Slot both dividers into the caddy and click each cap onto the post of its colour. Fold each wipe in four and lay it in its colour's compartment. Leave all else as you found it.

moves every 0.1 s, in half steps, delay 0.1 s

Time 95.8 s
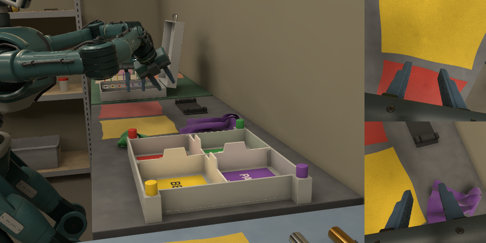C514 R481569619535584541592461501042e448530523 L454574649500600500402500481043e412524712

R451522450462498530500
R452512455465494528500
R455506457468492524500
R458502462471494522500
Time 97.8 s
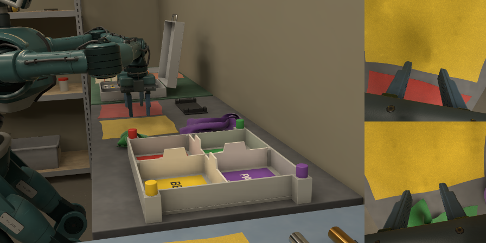C514 R461590600500600500598500519045e449533527 L452591647500600500402500481043e413532712

R500552500 L499542498e502514499
R501538502 L500532500e502512499
R500524500 L500520500e500510500
R500512500 L501512502e500504500
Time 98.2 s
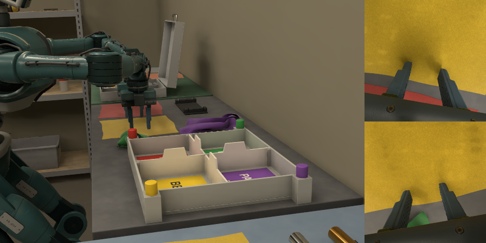C514 R461599600500600500598500519045e449537527 L452598647500600500402500481043e414535711

R500510500 L500510500
R500508500 L500506500
R500508500 L500508500
R500508500 L500508500
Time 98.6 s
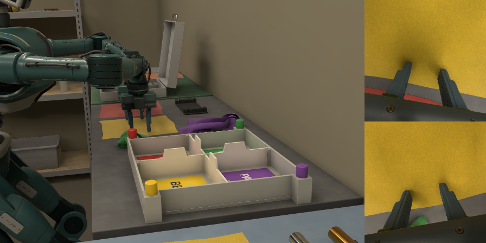C514 R461601600500600500598500519045e449538527 L452600647500600500402500481043e414536711

L500506500
R500502500
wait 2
R500502500
R500504500
R500506500500500500497 L500504500
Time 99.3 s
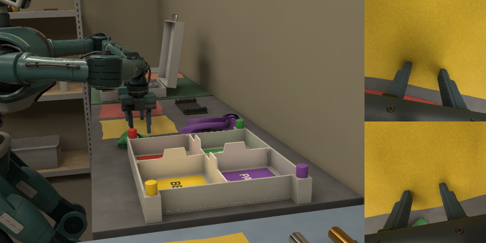C514 R461602600500600500598500519045e449539527 L452601647500600500402501481043e414536711

R500506500500500500509
hold
hold
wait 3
R500508500500500500494 L500504500499500503495
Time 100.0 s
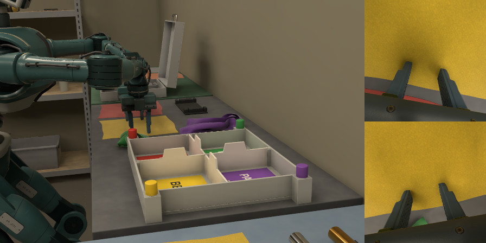C514 R461602600500600500598500519044e449539527 L452601647501600500402501481043e414536711

hold
hold
L498504501500500500500
R502508499502500499495 L498504501500500500495
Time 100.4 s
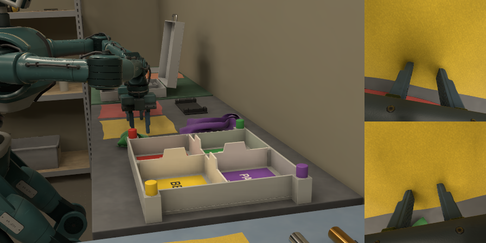C514 R461602601500600500598500519038e449539527 L452601647501600500402501481038e414536711

hold
hold
R502508499499500498500 L500504500
R502508499499500498495 L500504500501500502495
hold
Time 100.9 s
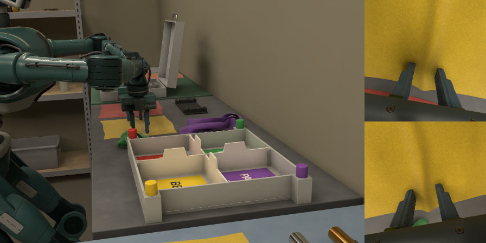C514 R461602601500600500598500519029e449539527 L452601647501600500402501481029e414536711

hold
hold
R502508499500500500495 L499504498498500501495
hold
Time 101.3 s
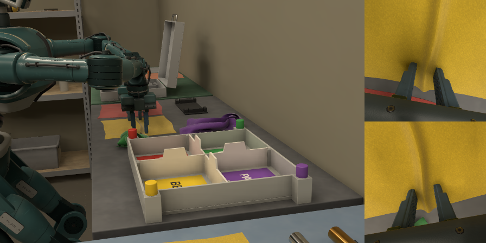C514 R461602601500600500598500519024e449539527 L452601647501600500402501480023e414536711

hold
hold
R500508500500500500495 L498504501501500502495
hold
hold
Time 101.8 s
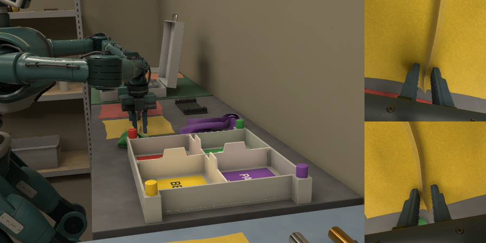C514 R461602601500600500598500519019e449539527 L452601647500600500402500480019e414536711

L500504500
R501508497500500500494 L500504500498500501495
hold
hold
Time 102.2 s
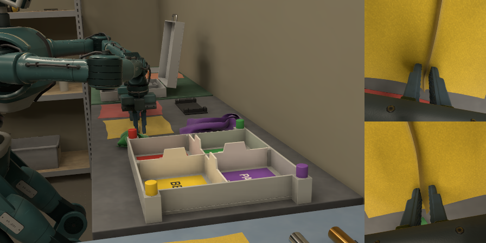C514 R461602600500600500598500519013e449539527 L452601647500600500402500480014e414536712

L498504501501500502500
R500508500500500500497 L498504501501500502496
R500508500500500500505
R502508499500500500509 L500504500
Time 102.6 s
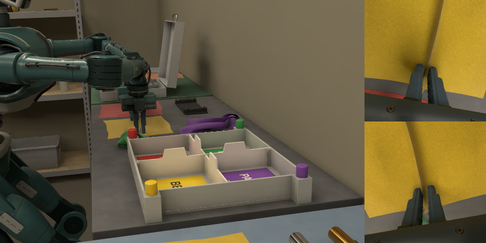C514 R461602601500600500598500519008e449539527 L452601647500600500402500480009e414536711

hold
hold
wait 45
R499508498500500500495 L500504500500500500495
L500504500500500500495
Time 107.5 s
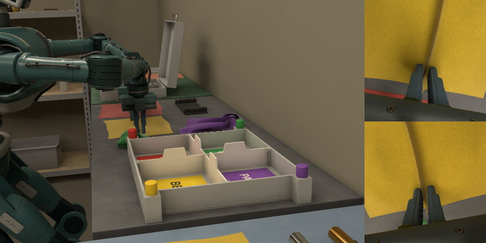C514 R461602601500600500598500519008e449539527 L452601647500600500402500480009e414536711

hold
hold
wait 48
R502496499 L500494500
R502482499 L500480500
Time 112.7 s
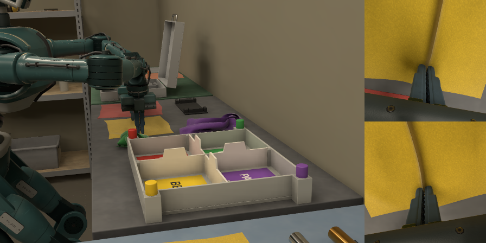C514 R461602600500600500598500519002e449539527 L452600647500600500402500481002e414536711

R502464499 L503462501
R503452501 L505452501
R511450503 L511452503
R516452504e500468504 L516452504
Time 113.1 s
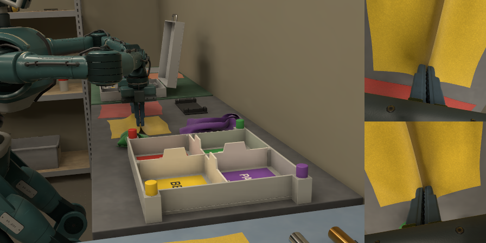C514 R462593601500600500598500519002e449535527 L453591647500600500402500480002e413532711

R518452503e501470506 L521452504e501472495
R521452504 L521452504
R524452504 L523454503
R524454504 L524454504
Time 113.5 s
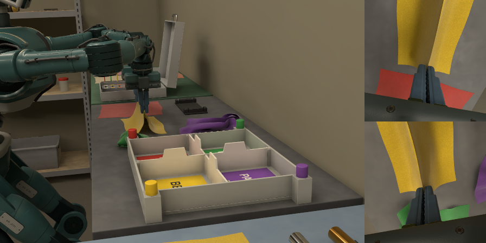C514 R467582602500600500598500519002e450529529 L458581648500600500402500481002e414527710

R521454504 L524452504
R521454504 L521454504
R516462504 L516464504
R511474503 L513474502
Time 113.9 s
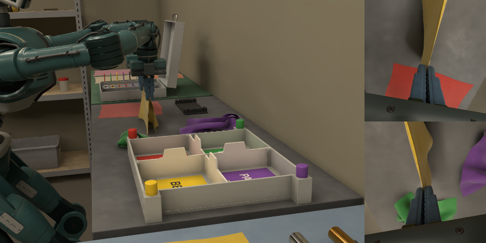C514 R471573602500600500598500519002e450525531 L462571649500600500402500481002e415523708

R507486500 L507486500
hold
hold
hold
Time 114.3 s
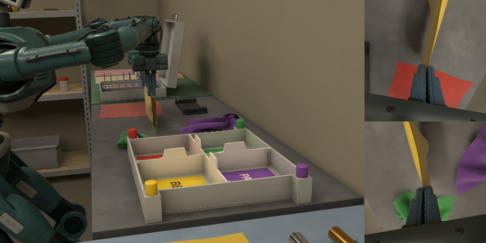C514 R472571602500600500598500519002e450524532 L463569649500600500402500481002e415522707

hold
hold
R500502500 L500502500
hold
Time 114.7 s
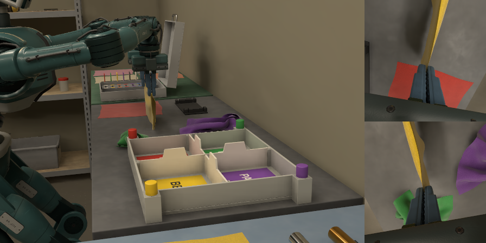C514 R472571603500600500598500519002e450524532 L463570649500600500402500481002e415522707

hold
hold
hold
hold
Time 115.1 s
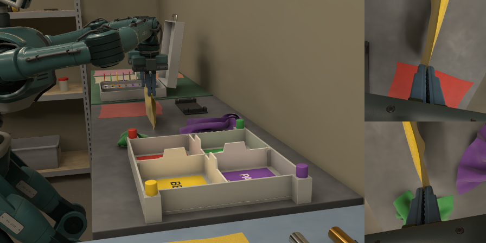C514 R472571603500600500598500519002e450525532 L463570649500600500402500481002e415522707

hold
hold
hold
R492506498 L493506500
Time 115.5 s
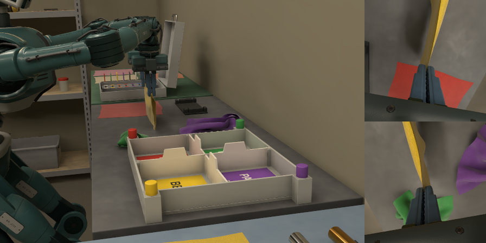C514 R472571603500600500598500519002e450525532 L463570649500600500402500480002e415522707

R485512498 L485512498
R478516495 L476516496
R474520495 L472520496
R471522494e496502486 L471522494e491502512
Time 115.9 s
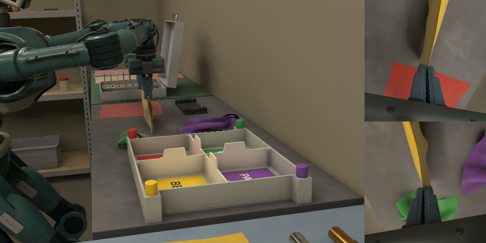C514 R467574602500600500598500519002e449526530 L458573648500600500402500480002e414524709

R471524494 L470524493
R471524494 L468522494
R470524493 L469524495
R471524494 L471526494
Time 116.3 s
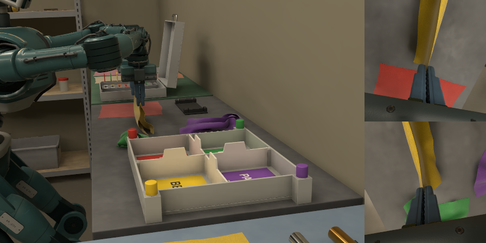C514 R461580600500600500598500519002e449528527 L452578647500600500402500481002e413525711

R471526494 L471526494
R471526494 L472524496
R471524494 L471524494
R471526494 L471526494
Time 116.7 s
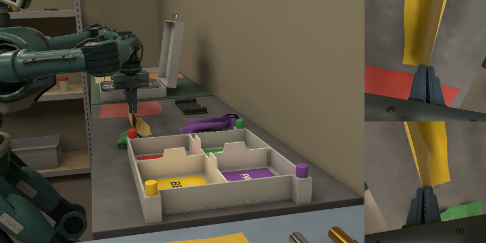C514 R455585599500600500598500519002e448530525 L446584646500600500402500480002e412528713

R473526493 L472526496
R474524495 L472524496
R474526495 L472526496
R474528495 L474528495
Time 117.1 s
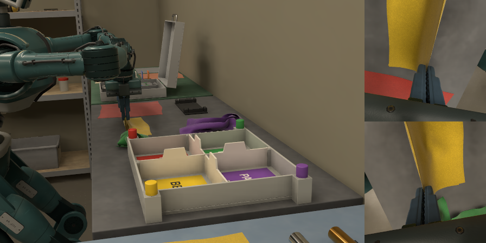C514 R449591598500600500598500519002e448533523 L439589645500600500402500480002e411531714

R474528495 L474528495
R475528494 L474526495
R474528495 L474528495
R474526495 L474528495501500502500e502508499
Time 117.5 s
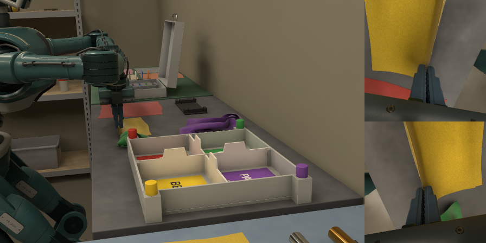C514 R443597597500600500598500519002e448536522 L434595643500600500402500480002e411534715

R474526495 L474524495e502504499
R478518495 L476518496
R484510496 L482510497
R489506497 L490504499
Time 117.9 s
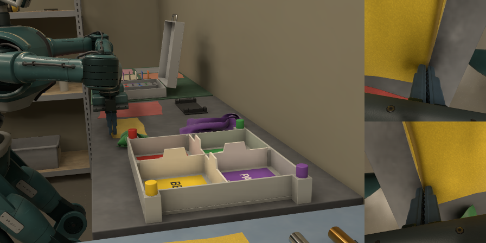C514 R438601596500600500598500519002e448538522 L429599642500600500402500481002e411535715

hold
hold
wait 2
R497498499500500500512 L496500500500500500512
R492498498500500500524 L493498500500500500524
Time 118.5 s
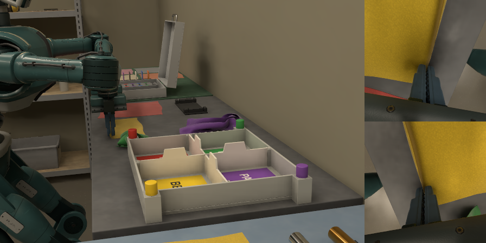C514 R437601596500600500598500519003e448538522 L428599642500600500402500481003e411535715

R489498497 L489498497
R487498498500500500528 L486498497500500500528
R485498498 L485498498
R482496497 L484496496
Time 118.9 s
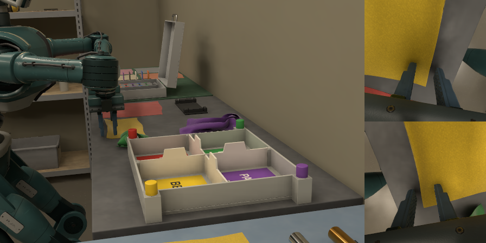C514 R435601595500600500598500519039e447538522 L426599642500600500402500481039e410535715

R482496497 L482494497
R482494497e501490502 L482494497
R481488495 L481488495
R481484495 L481484495
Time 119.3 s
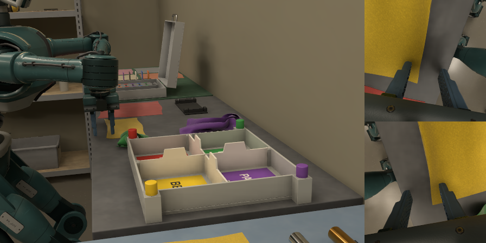C514 R431599594500600500598500519044e448537522 L422598641500600500402500480044e410534715

R486490497 L487490498
hold
L500500500
R500500500
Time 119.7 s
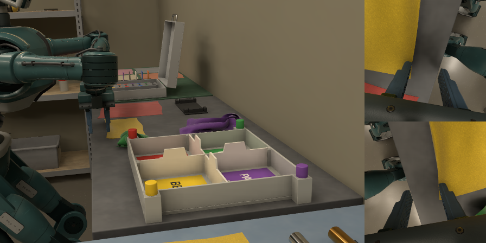C514 R429598594500600500598500519044e448536522 L420596641500600500402500480044e410534715

hold
hold
hold
R501498502
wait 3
R503484501 L501492502
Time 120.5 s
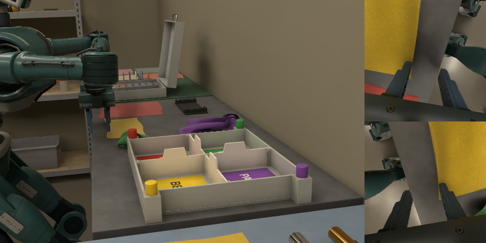C514 R429597594500600500598500519044e448536522 L420596641500600500402500481044e410534715

R505466501 L502482503
R509450504 L504472507
R512444504500502500500 L505466509
R513454511500514500500 L506464510
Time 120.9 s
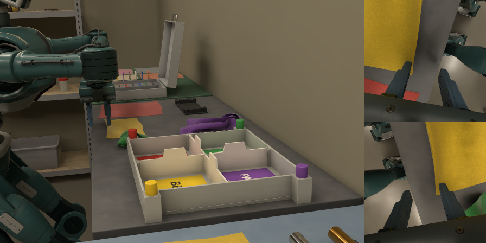C514 R430589595500600500598500519044e447531522 L420591642500600500402500481044e409531716

R512472516500528500500 L509466511
R512484521500536500500 L510470517
R511488522500536500500 L512476523
R511490522500536500500 L514482527
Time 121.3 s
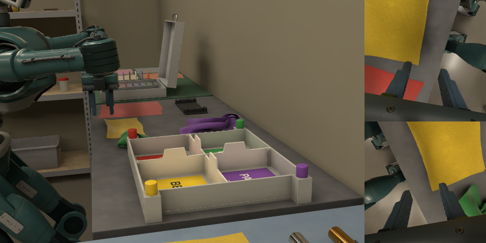C514 R433583598500600500600500498044e449528526 L422584645500600500402500481044e406528719

R511490522500536500503 L516486530
R512490523501536502500e503486521 L515488533e474494523
R511492522501536502500 L516492535e473492521
R511492522500536500500 L516492535
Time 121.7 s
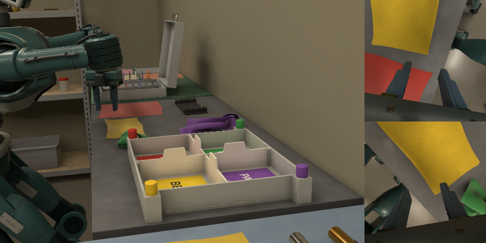C514 R435581603500600500596500471047e450526530 L425581652500600500402500481044e400527724

R513490522500536500500 L516492535
R511490522500536500500 L516492535
R511490522500534500500 L516492535
R511490522500534500500 L517492536
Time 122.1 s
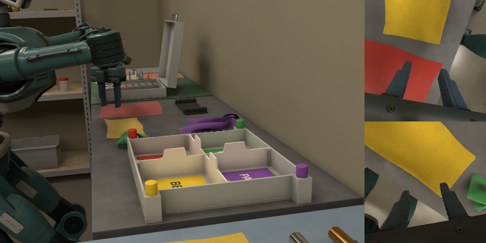C514 R438579608501600500584499446047e450524535 L429580660500600500402500481044e395527727

R511492522501536502500 L517492536
R511492522501536502500 L516492535
R512490521500536500500 L516490535
R511490522500536500500 L516490535
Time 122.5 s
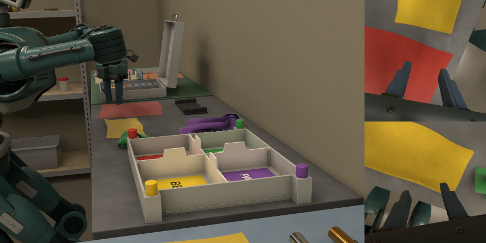C514 R440577612500600500567500426047e451523539 L433578667500600501402500481044e391527730

R511490522500536500500 L516492535499500498500
R512490523500536500500e500486519 L516492535
R512492523500536500503e499484522 L517492536
R511492522500534500500 L517492536
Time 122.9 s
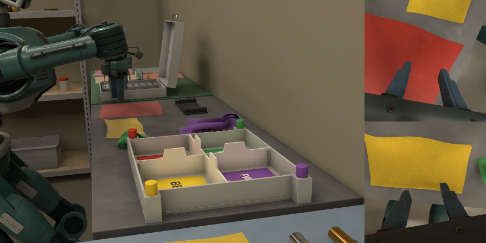C514 R443575617500600500544500410047e451520544 L436576675500600500402500481044e387528732

R510492520501534502500 L516492535
R509492515501528502500 L514494527
R507494512500520500500 L510496520
R504498507500510500500 L504498511500500500500
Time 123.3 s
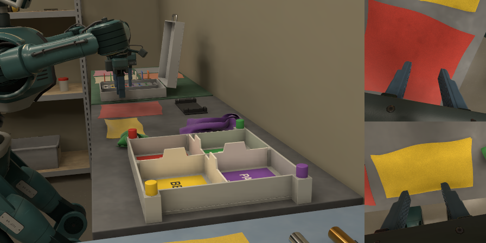C514 R445573621500600500522500403050e451519547 L439574682500600500402500480044e384528733

R501500502
hold
hold
R500512500
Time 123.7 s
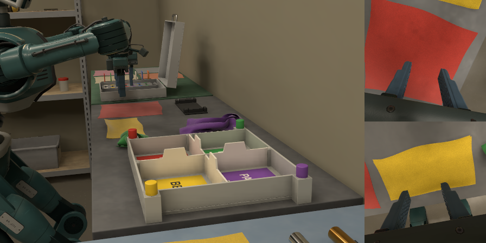C514 R445573622500600500520500402050e451519547 L440574683500600500402500481044e384528733

R500528500500500500504
R502546499
R502556499500500500504
R499560498
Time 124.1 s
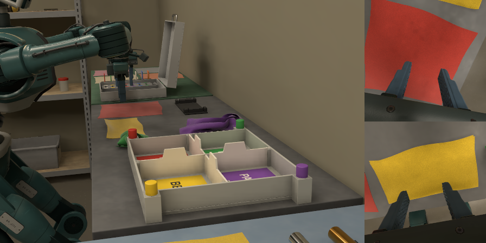C514 R446580622500600500520500402056e452524547 L440574683500600500402500481044e384528733

R500560500
R502562499e503526505
R500560500
R500548500
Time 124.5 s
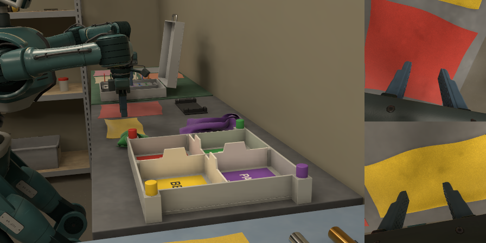C514 R446594621500600500520500402056e453530548 L440574683500600500402500481044e384528733

R500536500
R501522502
R500512500
R500508500
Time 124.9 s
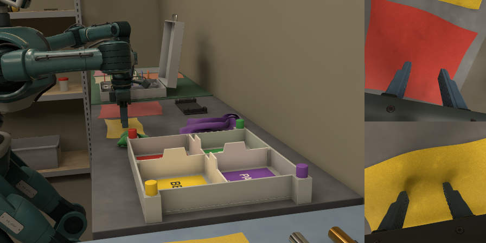C514 R446601621500600500520500402056e453533548 L440574683500600500402500481044e384528733

R500508500
R500508500
R500508500
hold
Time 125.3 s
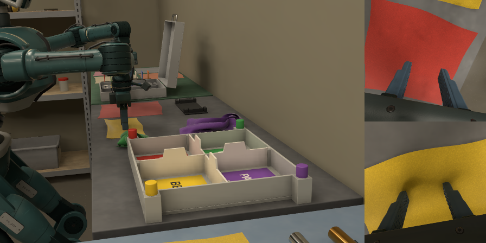C514 R446602621500600500520500402056e453533549 L440574683500600500402500481044e384528733

hold
R500508500502500499496
hold
hold
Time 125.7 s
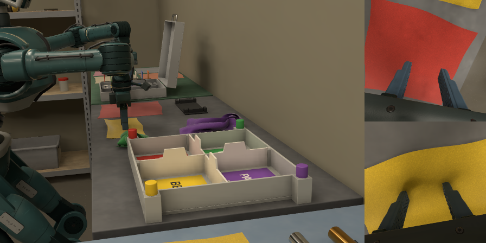C514 R446602621501600499520499402052e453533549 L440574683500600500402500481044e384528733

hold
R500508500501500502495
hold
hold
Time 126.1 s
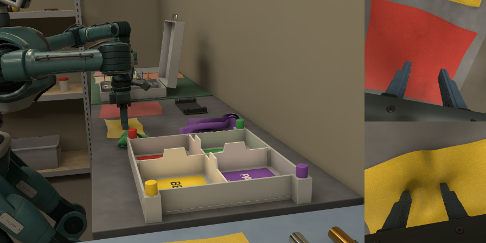C514 R446602621501600499520499402047e453533549 L440574683500600500402500481044e384528733

hold
R498508501503500501496 L502500499
hold
hold
hold
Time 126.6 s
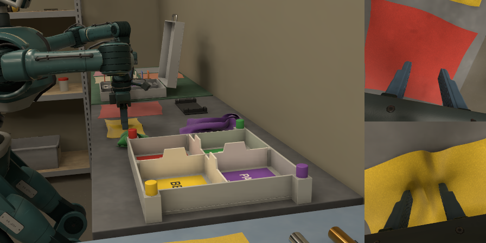C514 R446602621501600499520499402044e453533549 L440574683500600500402500481044e384528733

R498508501501500502496
hold
R500508500
hold
R500508500502500499496
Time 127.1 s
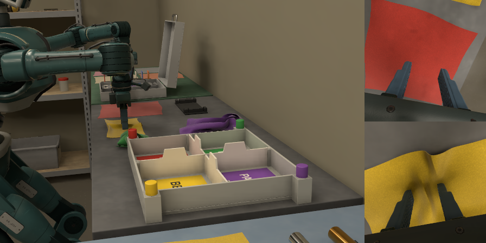C514 R446602621500600499520499402040e453534549 L440574683500600500402500481044e384528733

hold
hold
hold
R500508500501500502495
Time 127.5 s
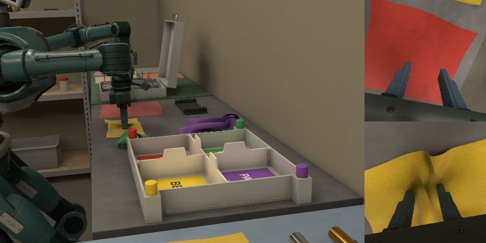C514 R446602621501600500520500402036e453533549 L440574683500600500402500481044e384528733

hold
hold
hold
R499508498500500500496
hold
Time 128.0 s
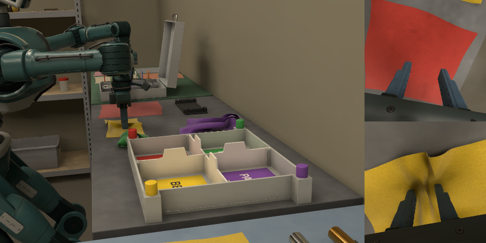C514 R446602622501600500519500402028e453534548 L440574683500600500402500481044e384528733

hold
hold
R499508498498500501496
hold
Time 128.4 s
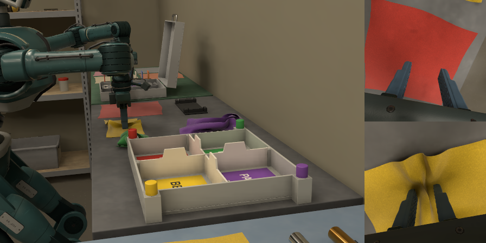C514 R446602621501600500519500402024e453534548 L440574683500600500402500481044e384528733

hold
hold
R500508500501500502496
hold
hold
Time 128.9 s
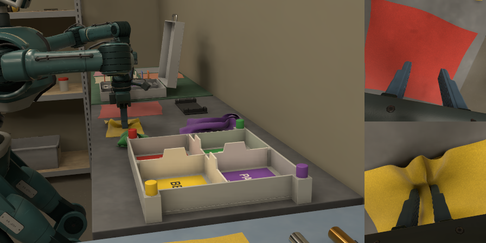C514 R446602621500600500519500402020e453534548 L440574683500600500402500481044e384528733

hold
R499508498500500500495
hold
hold
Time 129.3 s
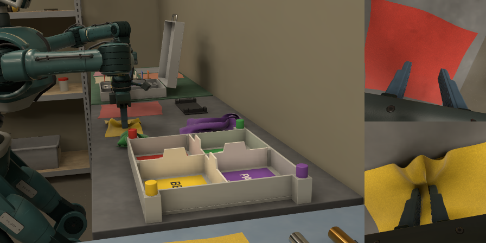C514 R446602622501600500519500402016e453534548 L440574683500600500402500481044e384528733

hold
R499508498498500501496
hold
hold
hold
